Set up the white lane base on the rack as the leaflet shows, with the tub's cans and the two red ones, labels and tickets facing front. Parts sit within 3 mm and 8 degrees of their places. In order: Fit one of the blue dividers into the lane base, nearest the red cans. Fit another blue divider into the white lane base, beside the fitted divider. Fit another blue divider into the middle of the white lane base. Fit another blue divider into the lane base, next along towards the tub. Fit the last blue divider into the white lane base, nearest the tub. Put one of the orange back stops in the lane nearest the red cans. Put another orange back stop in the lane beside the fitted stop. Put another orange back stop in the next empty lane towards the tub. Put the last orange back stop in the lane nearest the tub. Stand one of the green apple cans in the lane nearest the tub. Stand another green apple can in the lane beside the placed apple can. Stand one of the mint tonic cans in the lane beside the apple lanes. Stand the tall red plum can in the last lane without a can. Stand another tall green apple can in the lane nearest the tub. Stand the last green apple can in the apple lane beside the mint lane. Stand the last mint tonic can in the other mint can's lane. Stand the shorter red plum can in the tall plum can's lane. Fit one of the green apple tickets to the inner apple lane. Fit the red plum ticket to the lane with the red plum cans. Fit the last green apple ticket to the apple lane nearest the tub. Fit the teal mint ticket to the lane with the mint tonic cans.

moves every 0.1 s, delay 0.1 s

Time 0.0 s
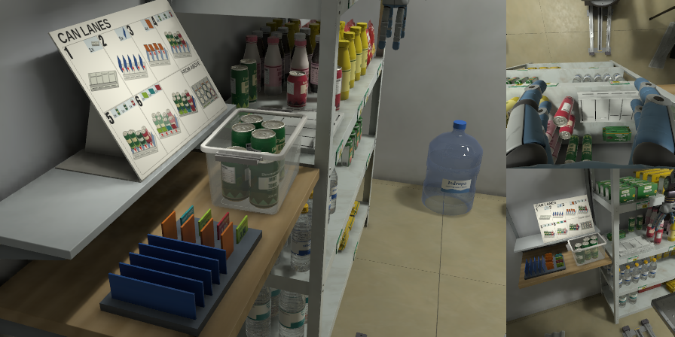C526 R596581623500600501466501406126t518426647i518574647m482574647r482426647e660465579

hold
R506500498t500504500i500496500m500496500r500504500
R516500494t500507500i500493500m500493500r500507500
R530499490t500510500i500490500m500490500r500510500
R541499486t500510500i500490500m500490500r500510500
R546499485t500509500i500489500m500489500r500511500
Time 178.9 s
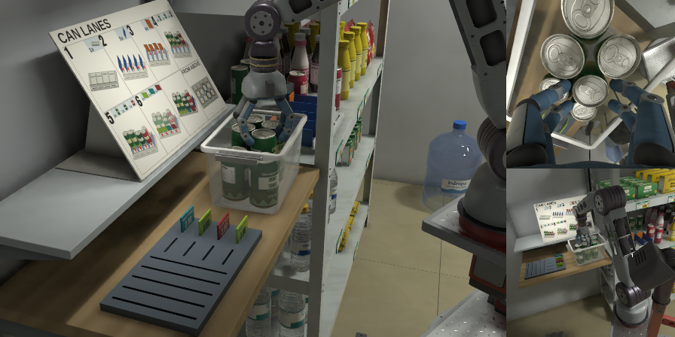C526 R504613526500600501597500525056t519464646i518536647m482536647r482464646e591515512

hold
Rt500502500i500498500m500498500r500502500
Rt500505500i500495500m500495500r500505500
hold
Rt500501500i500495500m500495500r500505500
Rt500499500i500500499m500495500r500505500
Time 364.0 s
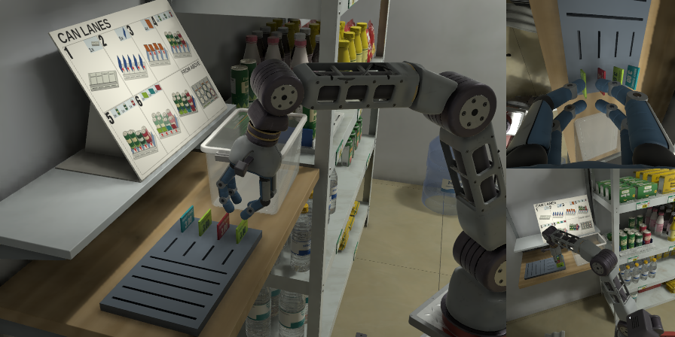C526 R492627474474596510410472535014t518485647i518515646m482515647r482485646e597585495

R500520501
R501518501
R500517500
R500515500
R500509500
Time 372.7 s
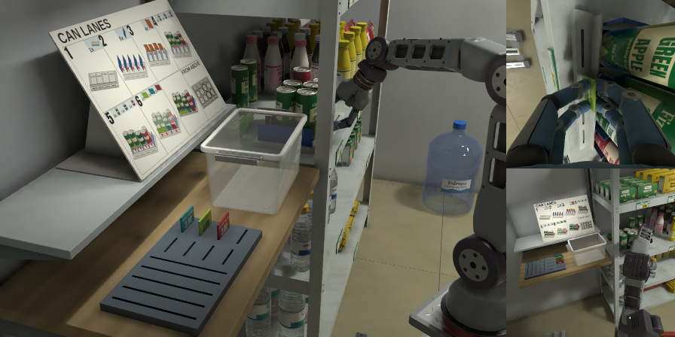C526 R553637604449583520420445524000t518494646i518510648m482509648r482492645e633577511

R497507503499499507500
R497505502501499505500t500511496i500482491m500483492
R497504502
hold
hold
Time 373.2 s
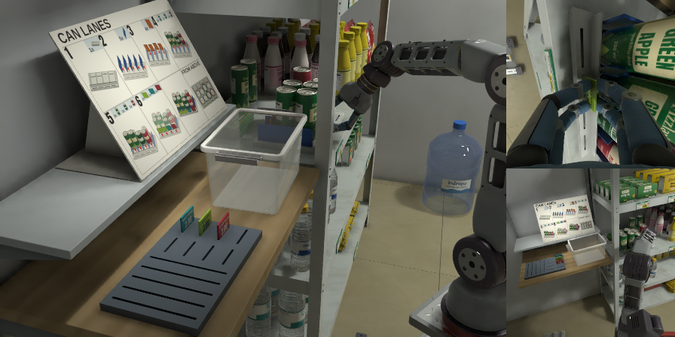C526 R553638605444580519423441524001t518494647i518511648m482510648r482492645e633577511

R498502501501500505500
R500502500502500508500t500508497i500485493m500487494r500512496
R500501500502499507500t500503499i500495498m500495498r500504499
R498501501502499504500t500499500i500501500m500500499r500499500
Rm500501500
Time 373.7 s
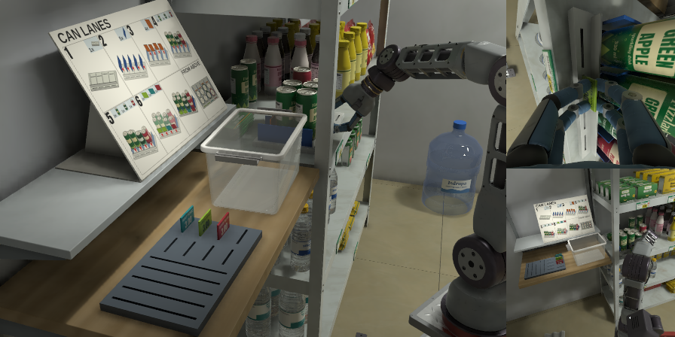C526 R554639605439576521427435523003t518494647i518513648m482511648r482492645e635577509

Rt500499500i500500499r500499500
Rt500498500i500500499m500500499r500499500
Rt500496500i500502499m500502499r500497500
Rt500490501i500504499m500506499r500491501
Rt500489500i500504498m500506498r500488501
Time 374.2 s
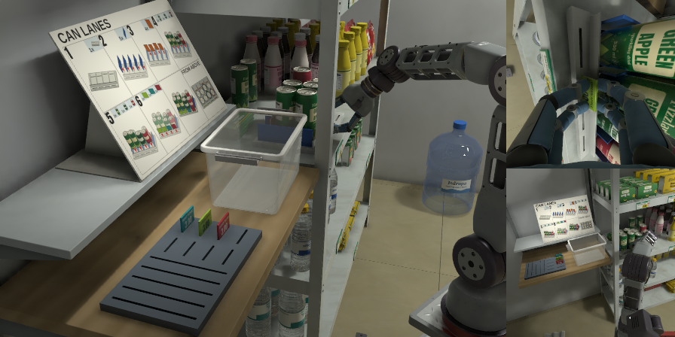C526 R553639605438575521428434522010t518489647i518516648m482514648r482488645e634577509

Rt500492500i500502499m500503499r500492502
R500498500t500499499i500499499m500500499r500498501
R501490500t500502500
R502482498499500499500t500501500r500501500
R506478487498500497500t500502500i500498500m500498500r500503500
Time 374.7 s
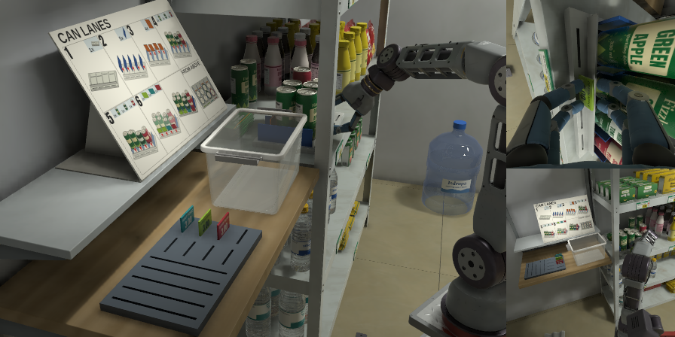C526 R553635605438576521428435523017t518484646i518516646m482517646r482481646e635577508

R511478473496499494500i500497499m500497499r500503499
R517479457494498491500t500506498i500492497m500492497r500508497
R519481446493498489500t500501500i500500501m500499500r500502500
R518482438492498488500t500501500i500499500m500498500r500502500
R514484436492498488500t500503499i500495499m500495499r500505499
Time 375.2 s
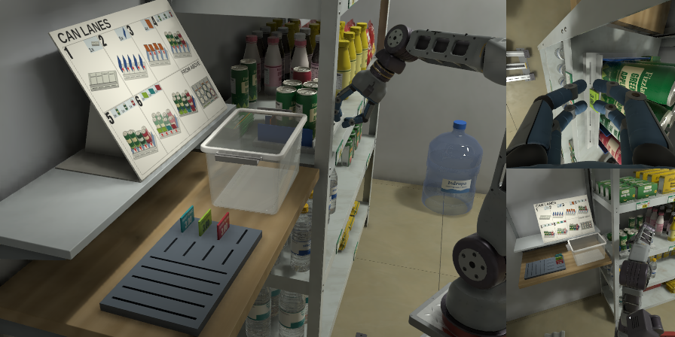C526 R560626586448584513420446526009t518487646i518512646m482512645r482486645e640578499

R506486435492498488500t500498501i500502501m500502501r500499501
R497487434493497488500t500498501i500503501
R487489434494497489500
R480491435495498490500
R475493436496499493500
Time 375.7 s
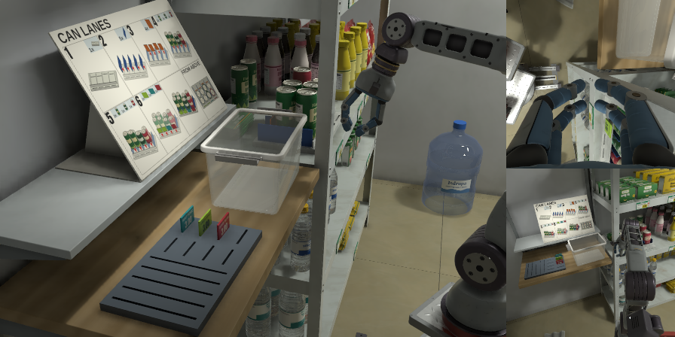C526 R560620554465594502411465528013t518485647i518514646m482514646r482485646e652579492

R472495437498499495500
R471496437
R470498436500499498500
R471498436
R470499436501500500500
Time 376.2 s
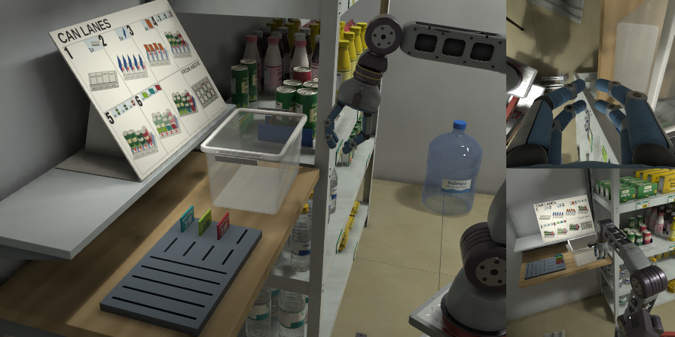C526 R546617523471596501408472528014t518485647i518515647m482514646r482485646e654579502

R469499437501500500500
R468501437501500500500
R466502439501500500500
R463503441502501501500
R455507450
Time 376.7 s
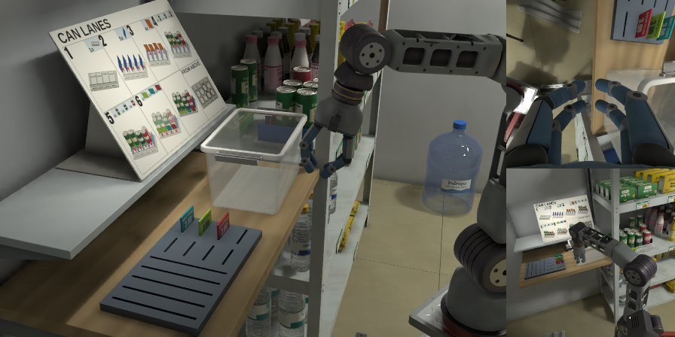C526 R530617493472596505408471528014t518485647i518515647m482514646r482485646e640577508

R447510460501502500500
R439514475501503499500
R436516485501503500500
R435519493500503500500
R439520496500503500500
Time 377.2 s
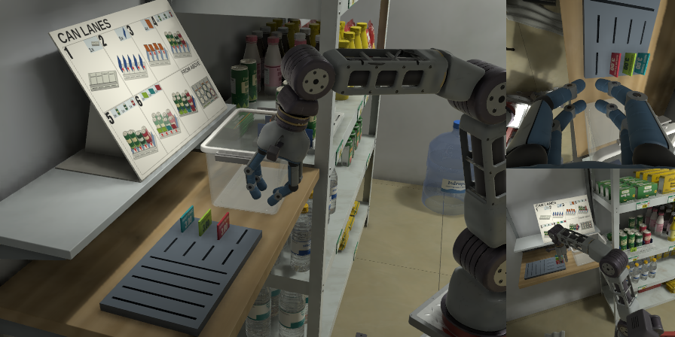C526 R498624478473596509410472532014t518485647i518515647m482514646r482485646e604582498

R450520499
R465516500501502500500
R482509500
hold
R500499500
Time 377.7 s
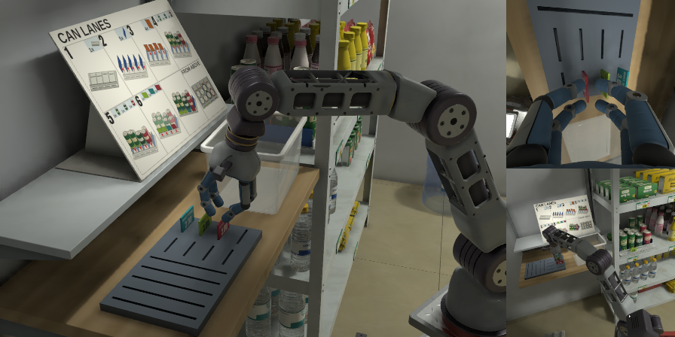C526 R483630478474596510410472535014t518485647i518515647m482514646r482485646e588589494

hold
hold
R500504500
R500509500
R500512500
R500512500
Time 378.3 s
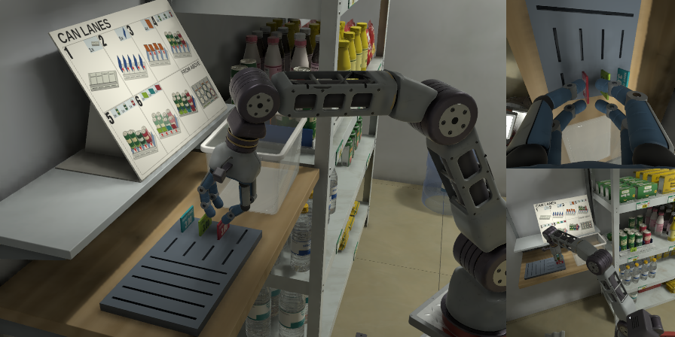C526 R483632478474596510410472534014t518485647i518515647m482514646r482485646e588589494

R501513500
R500512500
R500508501
hold
hold
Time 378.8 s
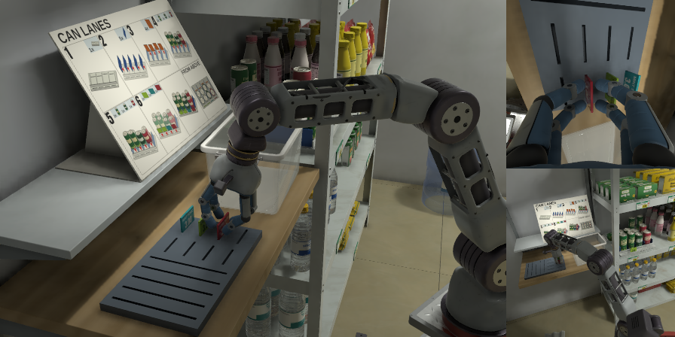C526 R483638478474596510410472534014t518485647i518515647m482514646r482485646e589588495

Rt500502500i500498500m500499500r500501500
Rt500505500i500495500m500496500r500505500
Rt500505500
Rt500505500i500495500m500495500r500505500
Rt500505500i500495500m500495500r500505500
Rt500505500i500495500m500495500r500505500
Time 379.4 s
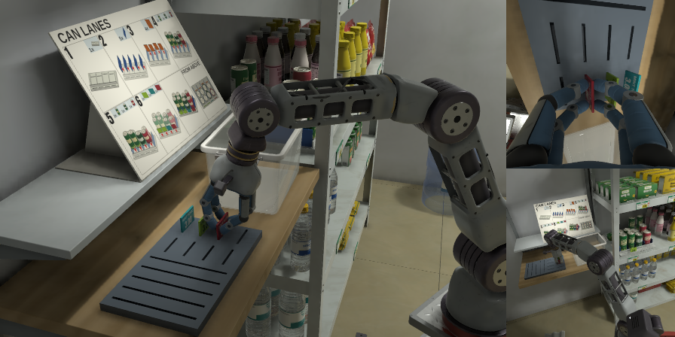C526 R483638478474596510410472534003t518491647i518510647m482510647r482490647e589588495

Rt500500499i500499500m500499500r500505500
Rt500504497i500494497m500494497r500505497
Rt500508496i500488494m500489494r500510495
Rt500512495i500484492m500484492r500514492
R500499500m500486493
R500495500
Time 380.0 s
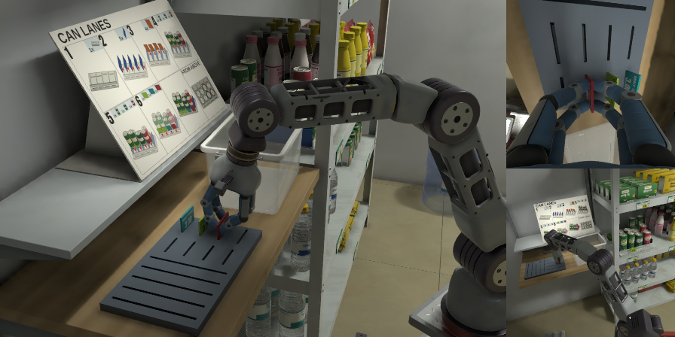C526 R483638478474596510410472534000t518492646i518508646m482508646r482492646e589588495

R500490500
R500486500t500510496r500513494
R500486500
hold
R500497500
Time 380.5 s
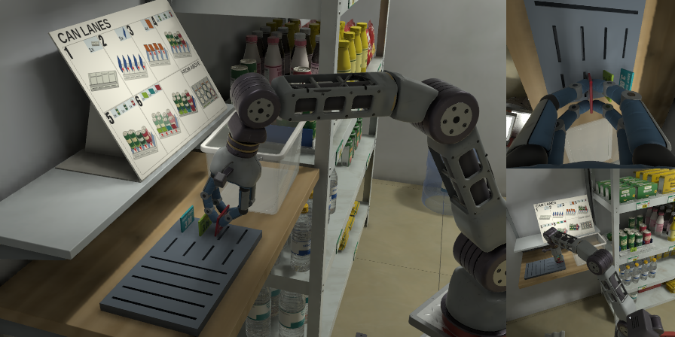C526 R483632478474596510410472534000t518493647i518508646m482507645r482492646e589589495

hold
hold
R509491499
R521482499500499500500
R539476500501498501500
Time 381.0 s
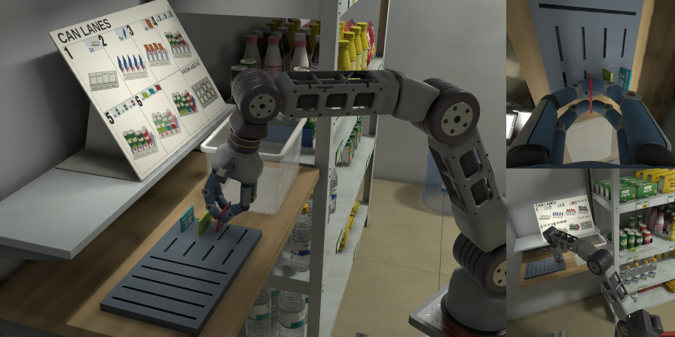C526 R485630477474596510410472534000t518493647i518508646m482507645r482492646e590588495

R552479502502498500500
R561480505502498500500t500510495m500488495r500514493
R562484509501498500500
R560486518501498499500
R556488528500498499500
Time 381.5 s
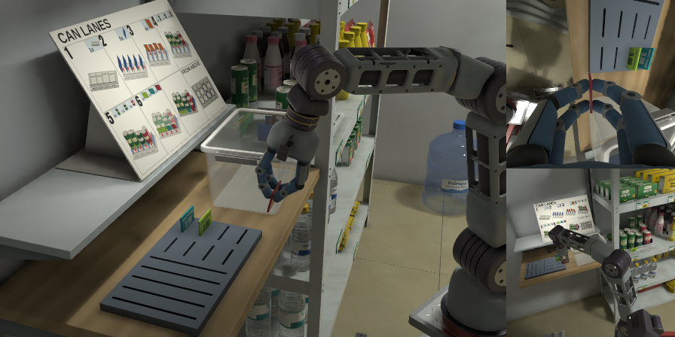C526 R515620481472595512409470530000t518493646i518508646m482507645r482492646e620578502

R549492540
R542495548500499499500
R535498554
R531499557
R529501558
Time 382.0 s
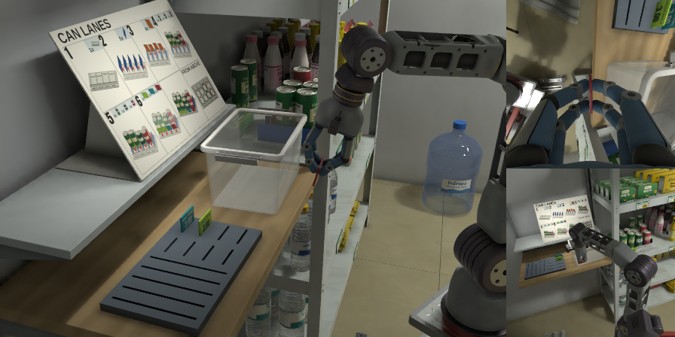C526 R536618505473596511409471528000t518493646i518508646m482507645r482492646e645577508

R528502559
R528502559501501499500
R527502560
R526502560
R526503560502501499500
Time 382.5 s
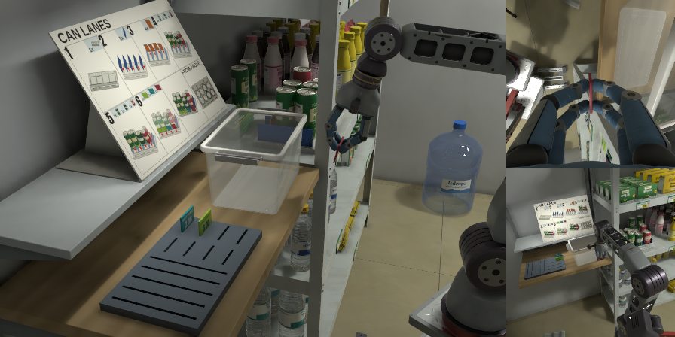C526 R551619534474596511409472529000t518493646i518508646m482507645r482492646e655579501

R525503561502501500500
R524504561503501501500
R521505562503501501500
R518506563504502501500
R514506565504502502500
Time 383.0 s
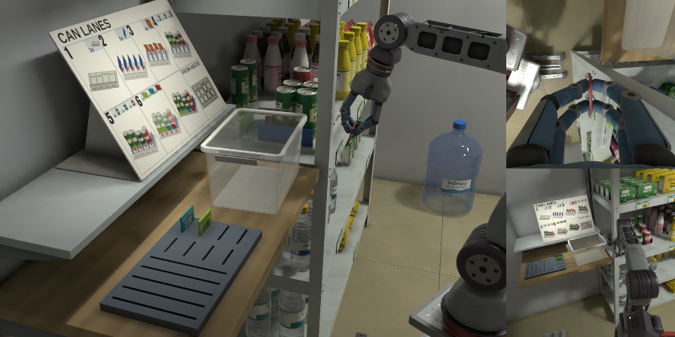C526 R562621561473595514409470529000t518493646i518508646m482507645r482492646e652579495

R511506565504501502500
R507507566504501502500
R504508566504501502500
R503508565504502502500
R502509566504502502500
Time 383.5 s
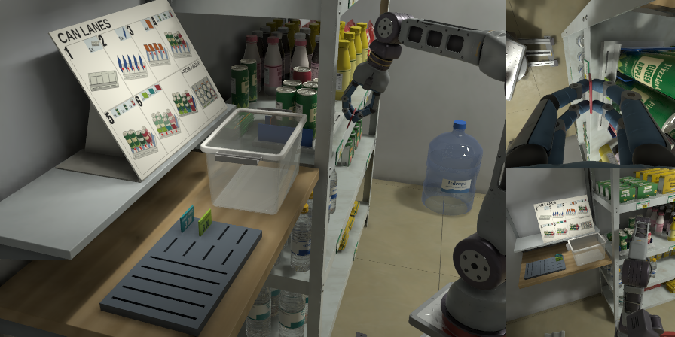C526 R567624596469593520411464529000t518493646i518508646m482507645r482492646e637577505

R502509566504501502500
R502510566504501503500t500511495m500489496
R502511564505501503500
R502513560504501503500
R501513549504501502500
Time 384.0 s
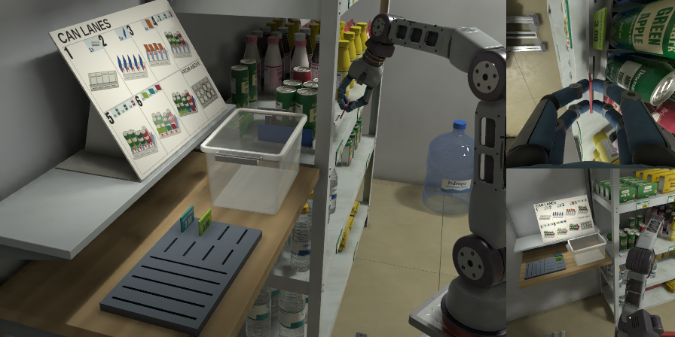C526 R569629625466590526413459528000t518493646i518508646m482508646r482492646e629578521

R501511535503501502500
R500506518
hold
hold
hold
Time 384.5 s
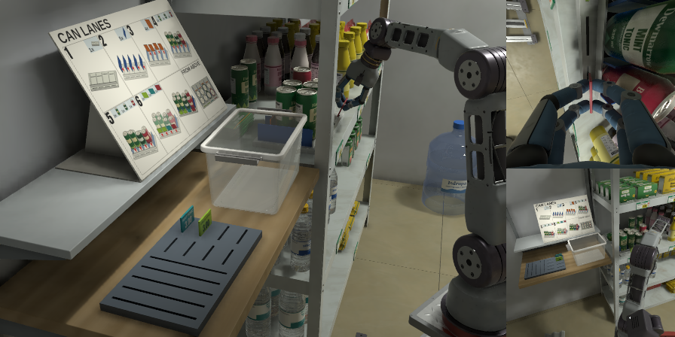C526 R569632638464589529414457528000t518493646i518508646m482507646r482492646e626581532

R500502500500501500500
R500504499
R500505499
R500505499
R500505500
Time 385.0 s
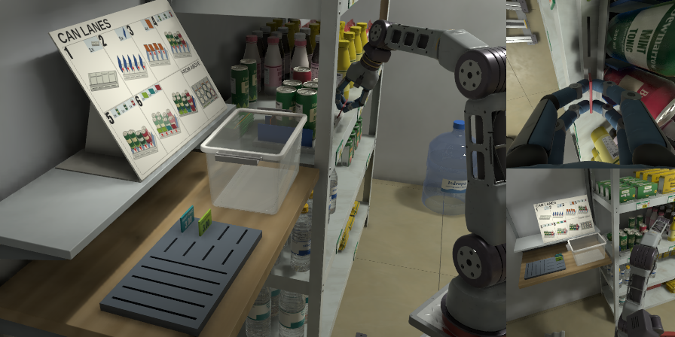C526 R569634637464589529415457528000t518493646i518508646m482507646r482492646e626581532

R499504500
R498503498
R497502497
R497502496
R497501497500499501500
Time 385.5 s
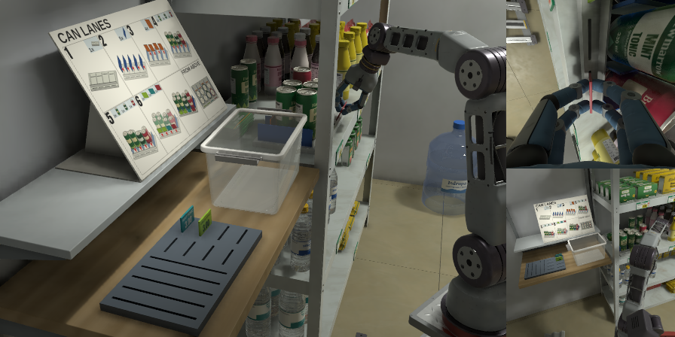C526 R568636637464589529415456528000t518493646i518508646m482507646r482492646e626580531

R495500498
R494500500500498500500
R494501501500497501500
R495502501499497504500
R496503503497497507500
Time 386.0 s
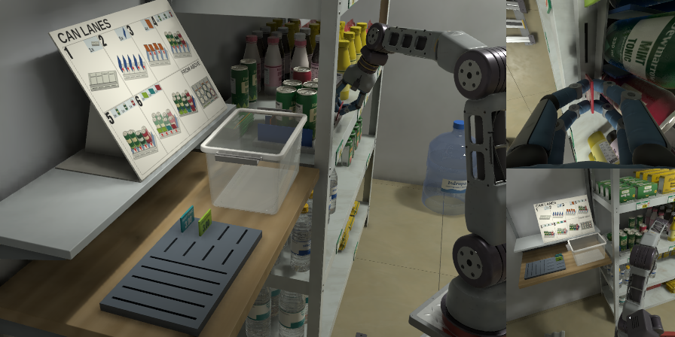C526 R566636637461588528415454525000t518493646i518508646m482508646r482493645e625581532

R498504504494498509500
R499506505493498510500m500486494
R499506505493498511500
R497507504496499510500
R497507503499500509500
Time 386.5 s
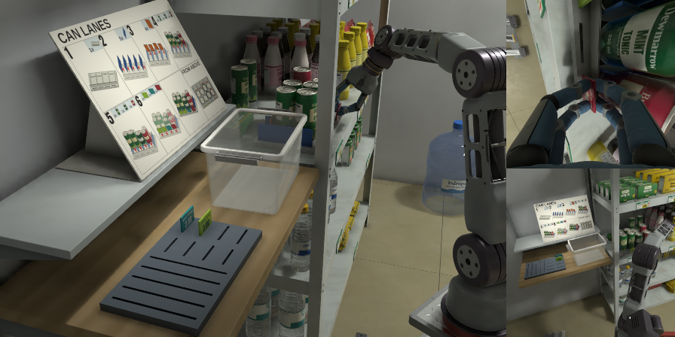C526 R566637638449584519421445527000t518493646i518510647m482509647r482493645e626582536

R497506502501500506500
R497503501
hold
Rt500509496r500513495
hold
R498501501501499503500
R500501500502499507500
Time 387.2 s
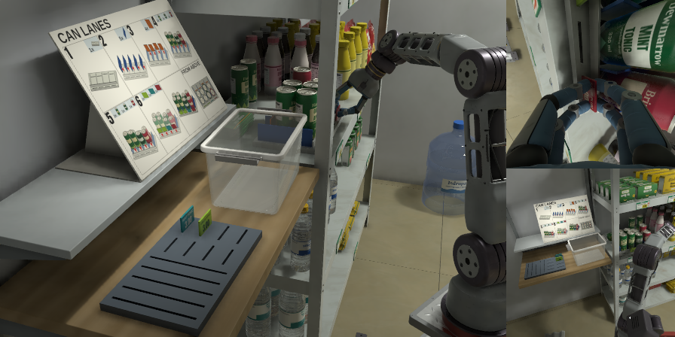C526 R565639639444581519424441527001t518494646i518510648m482510648r482492645e627582536

R500501500503500508500t500504498i500491496m500492496r500507498
R499501500t500499500i500499500m500500501r500501500
Ri500501500m500501500r500499500
Rt500499500
Rt500499500i500500499m500500499r500499500
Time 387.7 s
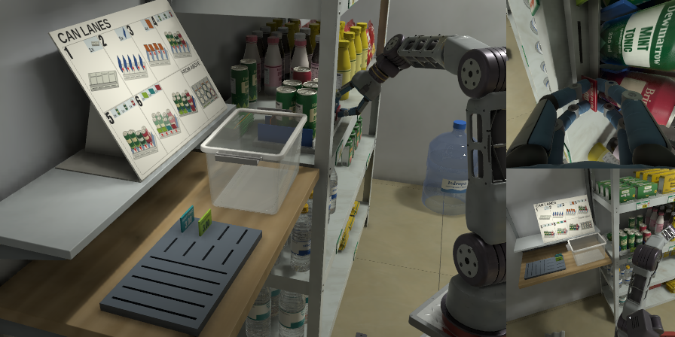C526 R566639638439576522428435526003t518493646i518512648m482512649r482492645e628581535

Rt500498500i500500499m500501499r500498500
Rt500494500i500504499m500505499r500494500
Rt500491501i500505499m500506499r500491501
Rt500491501i500504499m500504499r500493501
Rt500497500i500501499m500501499r500497501
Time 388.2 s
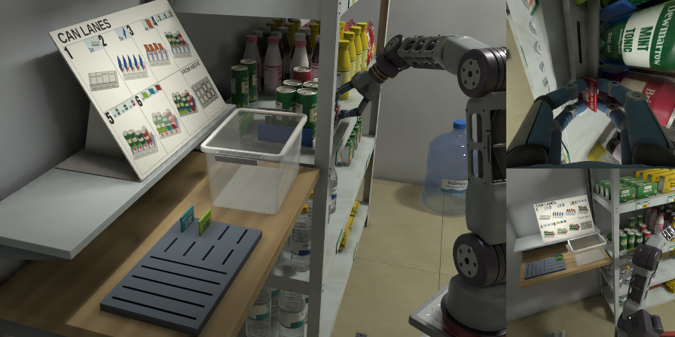C526 R565639638438576521429435525017t518484646i518517647m482517647r482484646e628581535

R500495500m500499500r500500501
R500486500t500502500i500499500r500501501
R502479492499500499500i500498500m500498500r500502500
R503479478498500497500t500502500i500495499m500495499r500504499
R504481459497499495500t500501500i500499500m500499500r500501500
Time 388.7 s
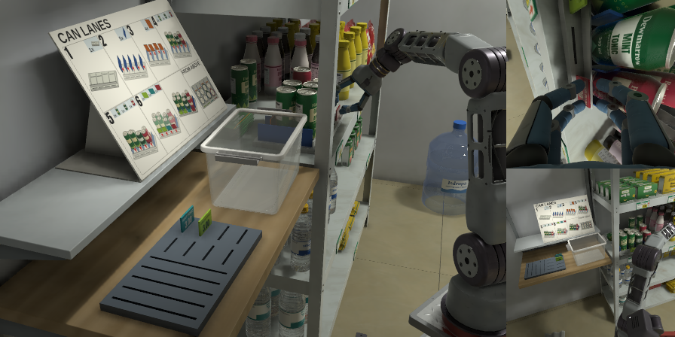C526 R566633636439576521428435526015t518485646i518516647m482516647r482484647e628581534

R503483445497499493500
R502483437496499492500
R500485434496499491500
R499486434495499491500
R498487433495499492500
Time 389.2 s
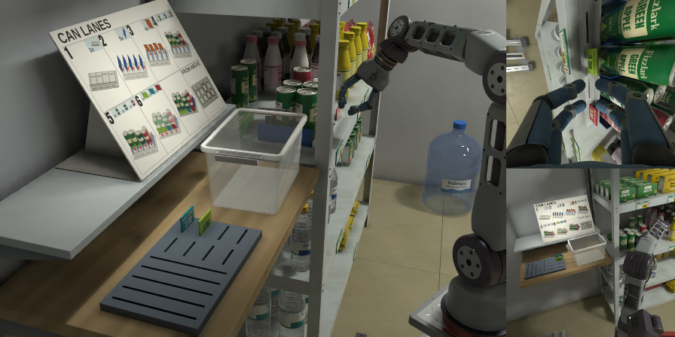C526 R567625604450585515420448529013t518485646i518515646m482515647r482485647e635577509

R497488433495499492500
R497488433496499492500
R495489434496499492500
R492489434496498493500
R487490434496498493500
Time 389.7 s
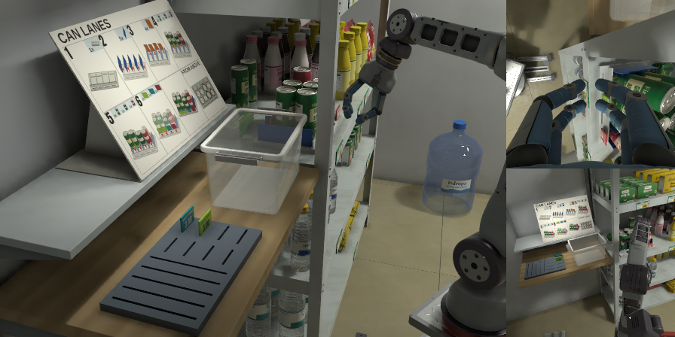C526 R565620574460591510414459531013t518485646i518515646m482515647r482485647e644578495

R483490435496498493500
R478492435496499494500
R475493436497499495500
R473494437498498496500
R472496437
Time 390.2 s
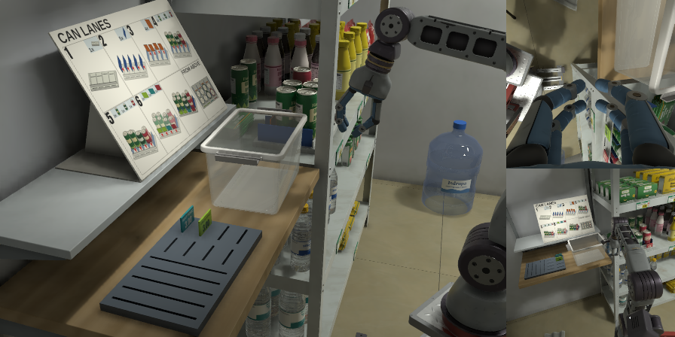C526 R554615539470595505410470531013t518485646i518515646m482515647r482485647e655579498

R470497437498499499500
R470498437499499499500
R470498437
R469499437500499500500
R467500438500499500500
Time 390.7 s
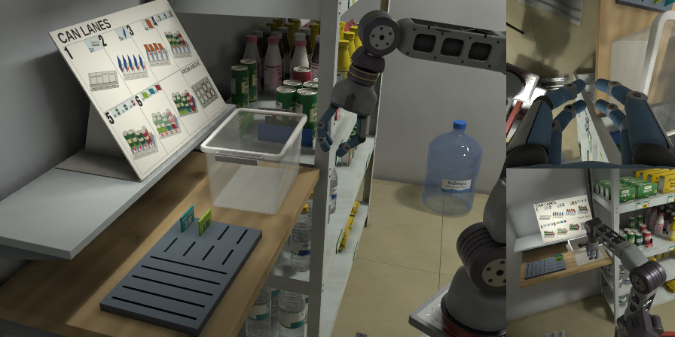C526 R539614508472596505409472530013t518485646i518515646m482515647r482485647e648578507

R464502440
R460504443500500500500
R453507449501501500500
R446510460501501500500
R440514473501501500500
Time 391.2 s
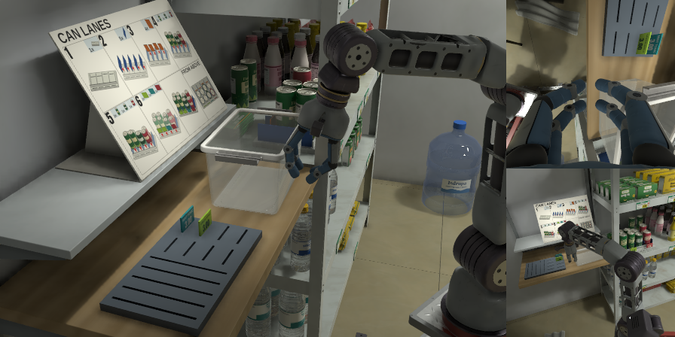C526 R518616482473596507409472530013t518485646i518515646m482515647r482485647e623578503

R436517486501502500500
R434519496
R435520502500502501500
R437522504500503501500
R445522504
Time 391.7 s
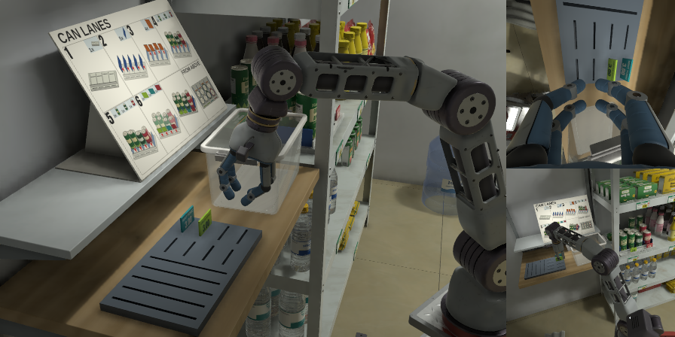C526 R489624480474596509410472532013t518485646i518515646m482515647r482485647e597585497

R457519504501502500500
R474512503
R488506501
hold
hold
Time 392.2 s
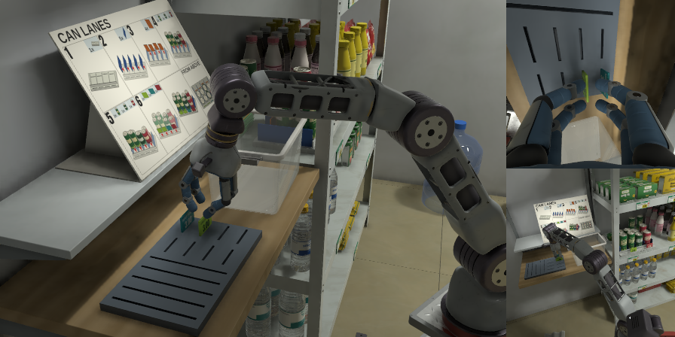C526 R473630481474596511410472534013t518485646i518515646m482515647r482485647e578595494

R500500500
R500501500
R500504500
R500508500
R500512500
R500513500
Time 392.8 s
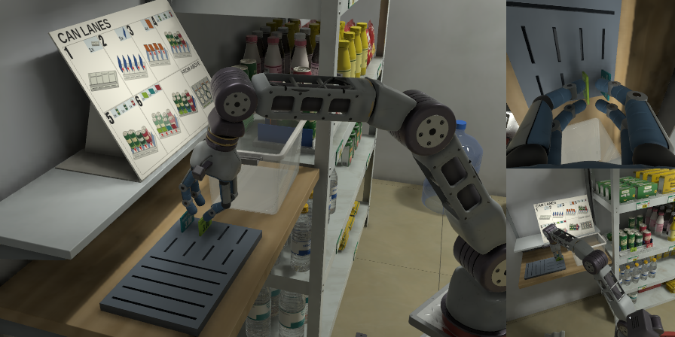C526 R473633481474596511410472534013t518485646i518515646m482515647r482485647e579594494

R500513500
R501512500
hold
R500502500
hold
